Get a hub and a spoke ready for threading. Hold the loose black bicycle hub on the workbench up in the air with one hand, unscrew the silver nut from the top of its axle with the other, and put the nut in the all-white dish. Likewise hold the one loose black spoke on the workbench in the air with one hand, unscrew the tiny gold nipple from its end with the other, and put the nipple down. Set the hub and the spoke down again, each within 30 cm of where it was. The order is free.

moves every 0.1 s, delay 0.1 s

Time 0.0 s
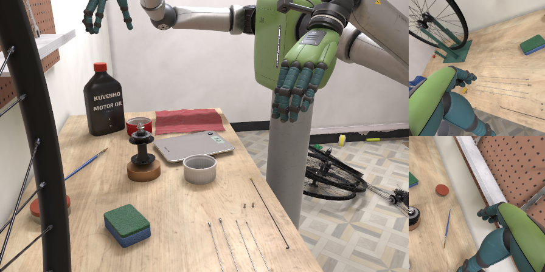C522 R438527509500600500435500424096t515488623i521606624m504606625r487607622l472604602e464525597 L544552409501600501565499576096t515512623i521394624m504394625r487393622l472396602e632549432

hold
Lm500502500
Li498500500m500519499r500511501l500502501
Li496500500m500544485r500542494l502524507
Li495500500m501555462r502563467l506554496
Lm502541456r503551448l507561468
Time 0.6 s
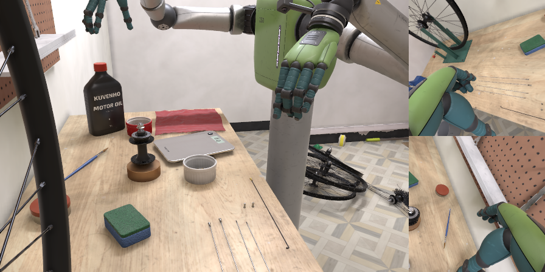C522 R438527509500600500435500424096t515488623i521606624m504606625r487607622l472604602e464525597 L544552409501600501565499576086t515512623i518395624m504428617r487423620l473411608e632549432

Li498500500m502517469r502523457l505538455
Ll501511465
Lm500501494l500500486
Lm500500496r500500498l500498495
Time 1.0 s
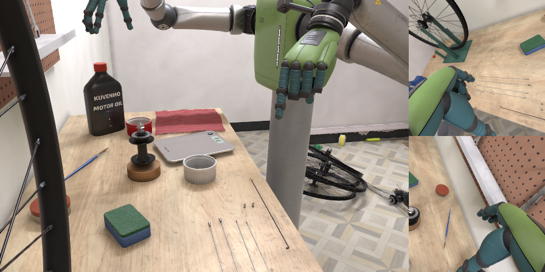C522 R438527509500600500435500424096t515488623i521606624m504606625r487607622l472604602e464525597 L544552409501600501565499576072t515512623i516395624m506456578r490461571l478462564e632549432

Rm500498500 Lr500500498l500499497
Ri498500500m500481499r500489501l500498501 Lr500500498
Ri496500500m500456485r500458494l502476507 Lr500500498l501500499
Ri495500500m502445462r502437467l506446496 Ll501500499
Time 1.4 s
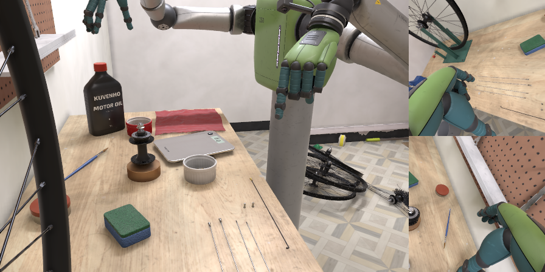C522 R438527509500600500435500424096t515488623i520606624m504594625r487599622l472602603e464525597 L544552409501600501565499576072t515512623i515395624m506456575r490461568l478461561e632549432

Rm502459456r503450448l507439468 Lr500500498
Ri498500500m502483469r502477457l504463454 Lr500499499
Rl502489463 Lr500499499
Rm500499494l500500487
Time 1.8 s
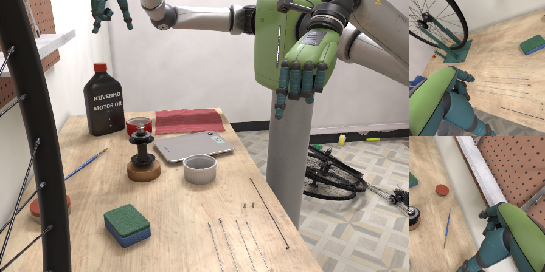C522 R438527509500600500435500424071t515488623i516605624m506544579r490539571l478538565e464525597 L544552409501600501565499576072t515512623i515395624m506456575r490460567l479461560e632549432

Ri500499500m500500496r500501495l500501495
R502501499500501499500t500506501i500494501 L500502500500501500500t500494501i500505501
R504503499499504497500t500511501i500489501 L500506501500502500500t500489501i500511501
R508505498498507495500t500512501i500486501l501500499 L499510502501503500500t500488501i500512501
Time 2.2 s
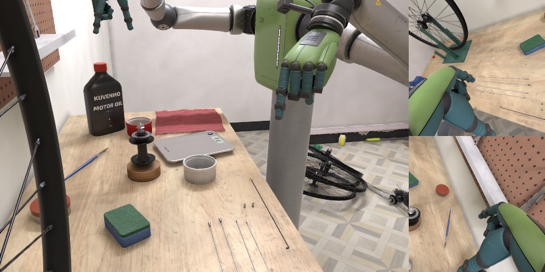C522 R439527509502600499433501426062t515494624i516598625m506544575r490540567l478539560e464526597 L544553409501600501566499575063t515506624i515401625m506456575r490460566l479461560e632550432

R511506497498509493500t500513500i500486500 L499514503501504501500t500489499i500513495
R513508495498511491500t500513500i500487500 L498517503501505501500t500489493i500513487
R515509495497512490500t500513500i500487500 L499520504501506501500t500488485i500513483
R515509496497513490500t500513500i500487500e500505498 L498521504501507501500t501490484i501510488
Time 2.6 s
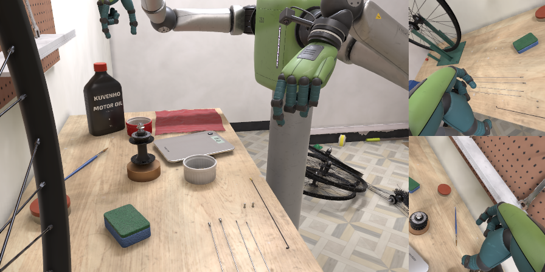C522 R444530507512599495424506436040t515508624i516583625m506544575r490540566l479539560e464527596 L544559410500600502571499571041t515492621i516418616m506456575r490460566l479461560e634553434

R516509496497514490500t500511500i500488500e500499502 L498521504502507501500t501491489i501510495
R516510495497514490500t500509500i500488500e500499501 L498520504502506501500t501488495i501510499
R516510495497513489500t500509500i500489500 L499521504501506501500t501490498i502512500
R516510496497513489500t500509500i500493500 L499521504501506501500t501489499i501505500
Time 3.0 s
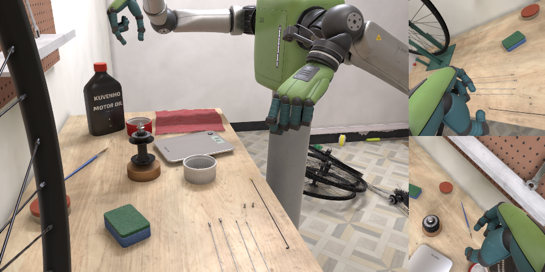C522 R452534505525596487414516452020t515521624i516568625m506544575r490540566l479539560e464529596 L543568412499600505578498563020t517479607i517431608m506456575r490460566l479461560e637557437

R516510496497513490500t500510500i500495500e500507498 L498521504501507501500i501505500
R517510495497513490500t500504499i500494499m500500499e500501502 L498521504501507501500i500503500
R516510496497513489500t502517494i503480493m500500497r500500497l500500498e500501502 L499520504502506501500t500499500i500501499
R516510496497514489500t500503500i500499500m500499500r500500499l500499500 L499520504502506501500t500499498i501508497m500500498r500500498l500500499
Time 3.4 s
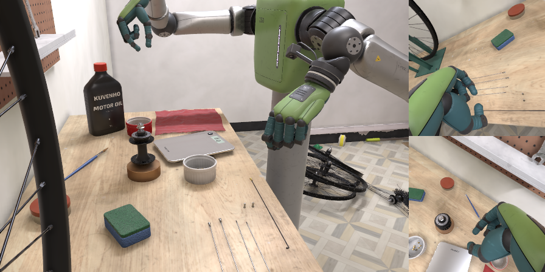C522 R460538502536590476409528469006t515531624i516559625m506544574r490540566l479539559e464531595 L542577414498600507584498555008t518470606i518437608m506456575r490460566l479461560e639561441

R516510496497514490500t500508498i501495498m500499500l500500499e500507499 L498521504501506501500t500501500i500501500m500500499r500500499l500501500e506504506
R517510495497513490500t500507498i501495498m500500497r500500497l501500497e500502502 L498521504501506501500t500499500i500501500
R517510496497513489500t499497501i499504501m500500501r500500501l500500501e500502502 L499521504502507501500t501490497i501507497m500500499r500500499l500500499
R516510496497513489500t501507498i501495498m500500499r500501500l501500500 L498520504501507501500t500498501i500499501m500500501r500500501l500499500
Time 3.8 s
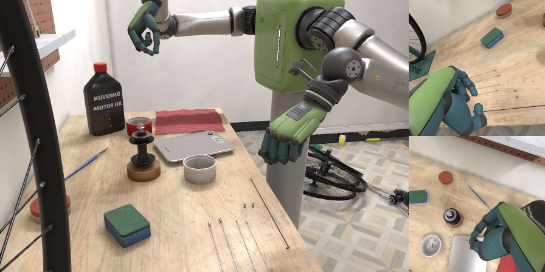C522 R468543500545581462411543488000t516539622i517552623m506543572r490540563l479539557e464534596 L541588416497599510589498545004t518467605i518441606m506456573r490460565l479461559e642564445

R516511496497513490500t499495503i498509503m500500502r500500502l500500502 L498521504501506501500
R517511496497513490500t500495502r500500501l500500501 L498521504502506501500l500500501
R518510496497513490500 L498521504502507501500
R517510495497513489500m500500501e501509499 L498520504501507501500
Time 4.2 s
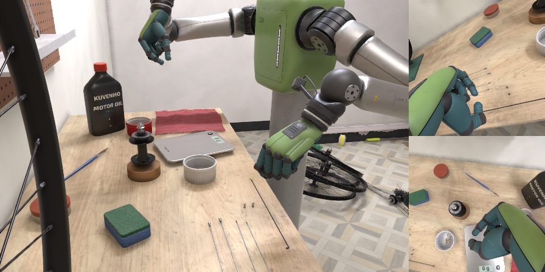C522 R476547498547572449417556503002t515534624i516560625m506544574r490540566l479539559e465540595 L540597418497599512593498536005t517468607i518439608m506456574r490460566l478461560e643566447

R518510495497514489500t500499500i500501500e500503503 L499521504501506501500
R518510496497513490500e500504503 L499520504501506501500
R517510496497513490500e501510500 L498520504501506501500
R516510496497512490500 L498519504501506501500
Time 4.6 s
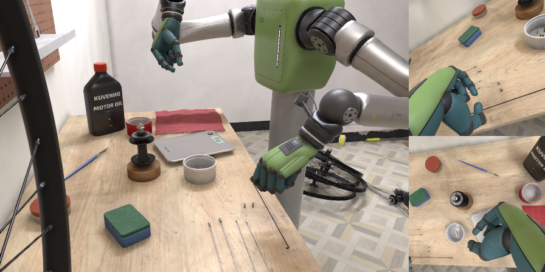C522 R483551495546563438428567514003t515533624i516560625m506544575r490540566l479539559e465541596 L540605420497599514596499528005t517468607i518439608m506456574r490460566l478461560e643568448

R515509497498511491500 L499517503501506500500
R512507497498510493500 L499515503501504500500
R510506497498508494500 L499512502501503501500
R508504498499505495500 L500509502501503501500
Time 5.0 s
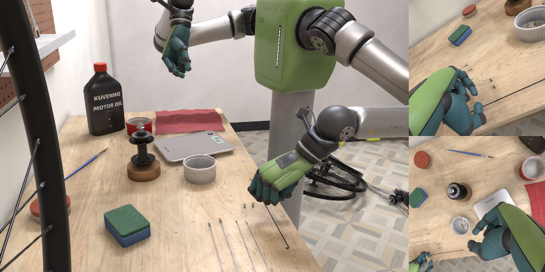C522 R488554493543555428440576523003t515533624i516560625m506544575r490540566l479539559e466547595 L539612422497599516598499521006t517468607i518439608m506456574r490460566l478461560e642569448

R506503499499504496500 L499507501
R503502499 L499504501500501500500
R501501500
hold
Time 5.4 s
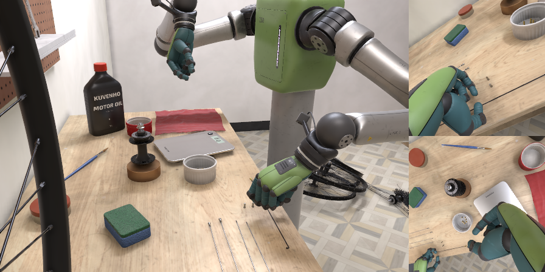C522 R491555493542552425445580525003t515533624i516560625m506544575r490540566l479539559e467549594 L539614422497599516598500518006t517468607i518439608m506456574r490460566l478461560e642570448

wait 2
L500501501
L500503502
L500504503
L501505504
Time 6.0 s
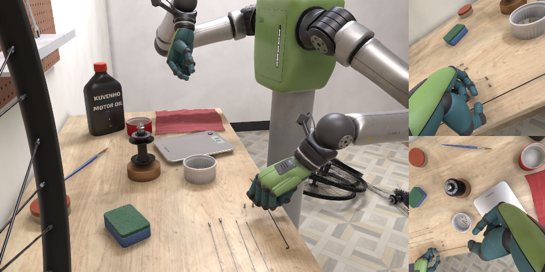C522 R491555493542552426445579525003t515533624i516560625m506544575r490540566l479539559e467549594 L539615423497599516598500518006t517468607i518439608m506456574r490460566l478461560e642570448

L501505504
L500505503
L500505502
L500505500
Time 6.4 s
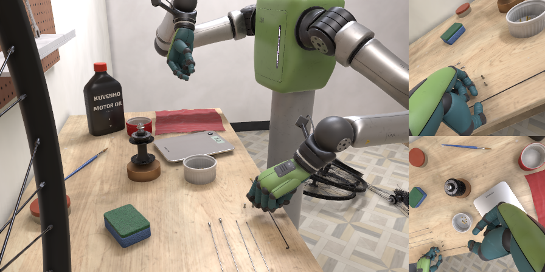C522 R491555493542552426445579525003t515533624i516560625m506544575r490540566l479539559e467549594 L539617424497599516598500518006t517468607i518439608m506456574r490460566l478461560e643571449

L500505500
L500505500
L500506500
L500506500
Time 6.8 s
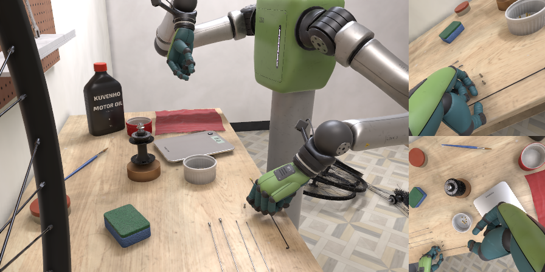C522 R491555493542552426445579525003t515533624i516560625m506544575r490540566l479539559e467549594 L539620424497599516598500518006t517468607i518439608m506456574r490460566l478461560e643571450

L500505500
L500504500
L500504500
L500500500
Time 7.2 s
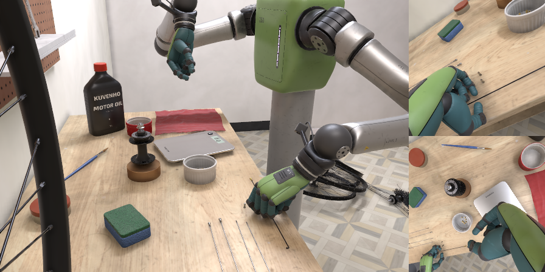C522 R491555493542552426445579525003t515533624i516560625m506544575r490540566l479539559e467549594 L539621424497599516598500518005t518468606i518439608m506456574r490460566l478461560e642572450

Li499499500
hold
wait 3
Lt500495500i501505500
hold
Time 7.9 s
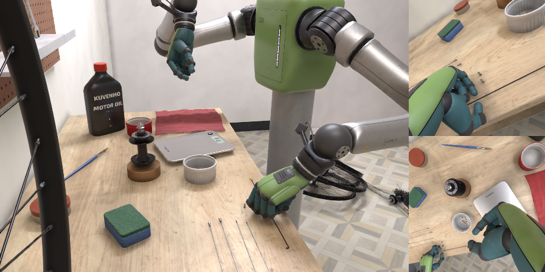C522 R491555493542552426445579525003t515533624i516560625m506544575r490540566l479539559e467549594 L539621424497599516598500518006t518468606i518438608m506456574r490460566l478461560e642572450

Li501505500
Li500505500
Li500505500
L500501500t500499500i500505500
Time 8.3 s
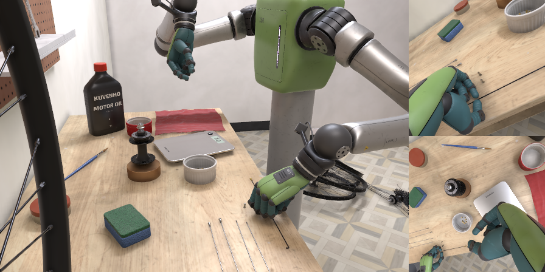C522 R491555493542552426445579525003t515533624i516560625m506544575r490540566l479539559e467549594 L539621424497599516598500518000t518463606i519445608m506456574r490460566l478461560e642572450

Lt500498500
L500502500t500496500
hold
Lt500499500
